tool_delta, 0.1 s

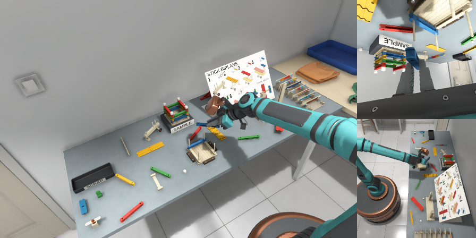R 83 749 774, -73 64 24, -21 13 -97, 11. Base. Camera 902, -6 67 74, 100 9 0

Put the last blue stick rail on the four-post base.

R499533495479497484489 B500500500
